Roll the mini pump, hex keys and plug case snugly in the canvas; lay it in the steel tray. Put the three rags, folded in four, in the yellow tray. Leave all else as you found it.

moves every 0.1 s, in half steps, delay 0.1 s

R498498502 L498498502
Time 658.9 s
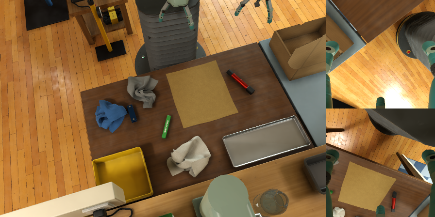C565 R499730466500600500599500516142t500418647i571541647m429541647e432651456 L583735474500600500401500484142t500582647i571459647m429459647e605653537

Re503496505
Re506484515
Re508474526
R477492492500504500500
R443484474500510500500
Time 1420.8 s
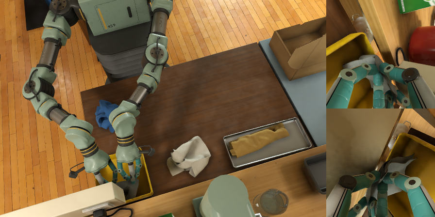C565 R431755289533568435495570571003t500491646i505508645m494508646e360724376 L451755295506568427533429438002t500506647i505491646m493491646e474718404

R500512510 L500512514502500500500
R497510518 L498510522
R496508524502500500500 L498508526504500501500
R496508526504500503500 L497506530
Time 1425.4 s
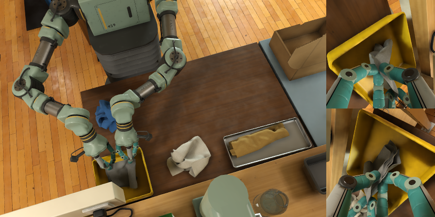C565 R425764310532580449489556582003t500491646i505508645m494508646e349725379 L445764316499580440534444425002t500506647i505491646m493491646e491727405

R496510512508498503500 L498510512508502501500
R499512508508498503500 L498512510510502502500
R499512506510498504500 L499514506510502504500
R499514504510498502500t500513493 L499514504510502504500
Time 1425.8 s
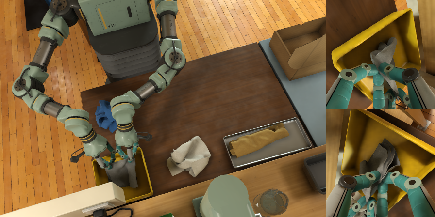C565 R425766312531583453487552584003t500491646i505508645m494508646e349725379 L445767318498583444534447422002t500506646i505491646m493491646e490727405

R499514504510498502500 L499516504510502504500
R499516504510498502500 L501514504510502504500
R500516502510498504500 L501516504510502504500
R498516502512498504500 L501514504510502504500
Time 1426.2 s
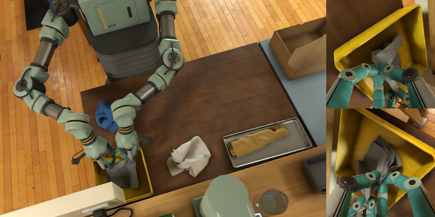C565 R424769312530585458486548587003t500491646i505508645m494508646e350726379 L444769318496585448534452419002t500506646i505491646m493491646e488728405

R498514502510498504500 L499516504510502504500
R500514500510498504500 L500516502510502502500
R500516498508498503500 L502516500510502502500
R501518496508498503500 L502516498508502501500
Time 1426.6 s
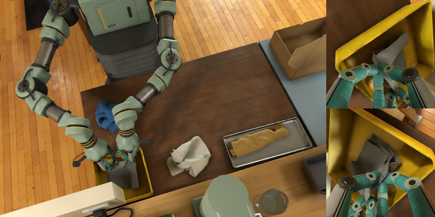C565 R424772312529588463484543589003t500492646i505508645m494508646e352726378 L444772318494588453533457416002t500506646i505491646m493491646e486728405

R501518496508498503500 L503516496508502503500
R501516496508498501500 L503518496508502503500
R501516496508498501500 L503518496508500503500
R501516494508498501500 L503516496508502501500
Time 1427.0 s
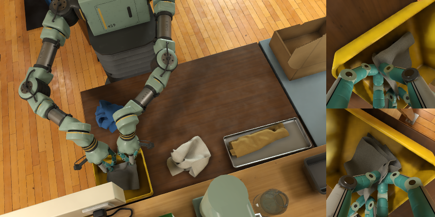C565 R424776311528590467482538591003t500492646i505508645m494508646e355727378 L444776317492590457533462414002t500506646i505491646m493491646e482727405

R501516496 L502516498
R500510498504500503500 L502510500504502501500
R502504500502500502500 L503506505
R502500502
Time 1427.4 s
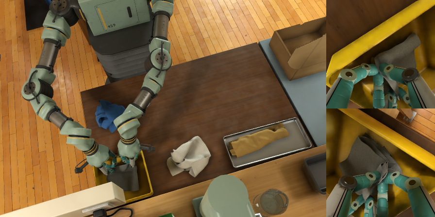C565 R424779310528591471481535592003t500492646i505508645m494508646e357728377 L444779315491592461532465412002t500506646i505491646m493491646e476726405

hold
hold
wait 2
L503496509
hold
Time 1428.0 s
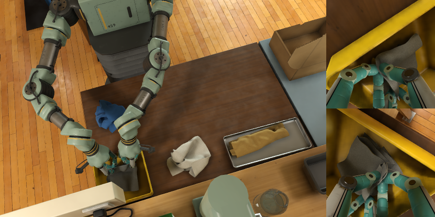C565 R424779310528592471481534592003t500492646i505508645m494508646e358728377 L444779315491592461532466412002t500506646i505491646m493491646e475725405

L505496509
hold
L503498509
hold
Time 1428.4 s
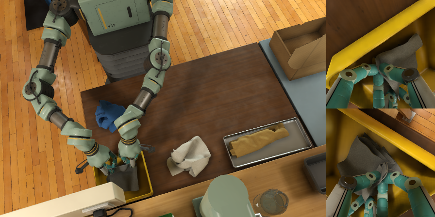C565 R424779310528592471481534592003t500492646i505508645m494508646e358728377 L444779315491592461532466412002t500506646i505491646m493491646e476726405

hold
hold
R502484500494500497500 L503484505494498499500
R503470496488502496500 L504470501488496498500
R503460494483504495500 L506460499483496495500
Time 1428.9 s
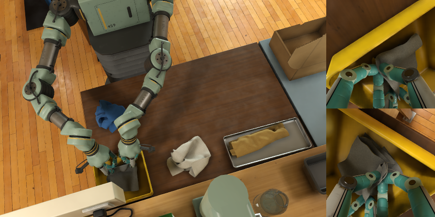C565 R424778310528591470481535592003t500492646i505508645m494508646e358728377 L444779315492591460533465412002t500506646i505491646m493491646e476726405

R505454495481504495500 L507454497481496495500
R505454495481504495500 L507454497481496495500
R503452492481504495500e486486502 L505454497481496495500
R503454492481504495500 L505454495481496495500
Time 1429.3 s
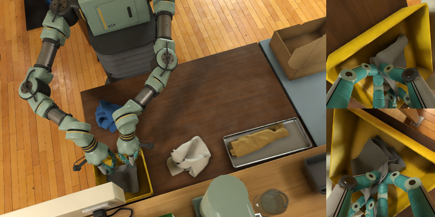C565 R425772308530587461484545588003t500492646i505508645m494508646e355727378 L445772314495587451533455417002t500506646i505491646m493491646e482726405

R505454493481504495500 L505454495481496495500e518486499
R506458491481504495500 L508456491481496495500
R506460487481504495500 L508460489481496495500
R507462485481504495500 L509464485481496495500
